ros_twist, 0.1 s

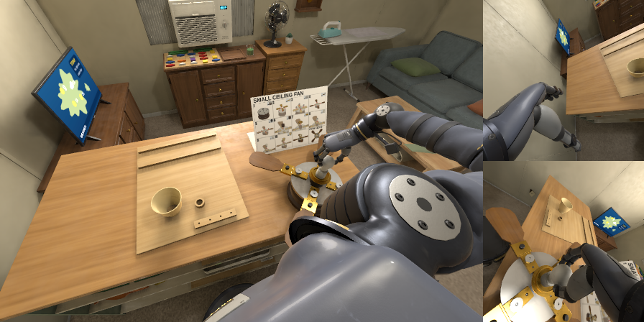R 236 -561 241, 1 -3 -100, 66 75 -1, 39, tips 14 18 124, 23 72 125, 6 73 125, -10 43 56, -22 42 51. L 379 332 483, 0 0 -100, -100 0 0, 96, tips 15 12 123, 21 -106 124, 4 -106 125, -13 -107 122, -28 -104 102. Base. Head -40 50. Camera 109 -49 761, 49 -41 -77, -64 -77 0

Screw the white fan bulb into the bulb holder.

right_twist: {linear: {x: 0.003, y: 0.001, z: 0.000}, angular: {x: 0.03, y: -0.01, z: -1.72}}
right_gripper: {position: 0.024}
right_thumb: {thumb_x: 0.000, thumb_y: 0.000, thumb_z: 0.000}
right_index: {index_x: 0.000, index_y: 0.000, index_z: 0.000}
right_middle: {middle_x: 0.000, middle_y: 0.000, middle_z: 0.000}
right_ring: {ring_x: 0.000, ring_y: 0.000, ring_z: 0.000}
right_little: {little_x: 0.000, little_y: 0.000, little_z: 0.000}
left_twist: {linear: {x: 0.000, y: 0.000, z: 0.000}, angular: {x: 0.00, y: 0.00, z: 0.00}}
left_gripper: {position: 0.096}
left_thumb: {thumb_x: 0.000, thumb_y: 0.000, thumb_z: 0.000}
left_index: {index_x: 0.000, index_y: 0.000, index_z: 0.000}
left_middle: {middle_x: 0.000, middle_y: 0.000, middle_z: 0.000}
left_ring: {ring_x: 0.000, ring_y: 0.000, ring_z: 0.000}
left_little: {little_x: 0.000, little_y: 0.000, little_z: 0.000}
cmd_vel: {linear: {x: 0.000, y: 0.000}, angular: {z: 0.00}}
head: {pan: 0.00, tilt: 0.00}
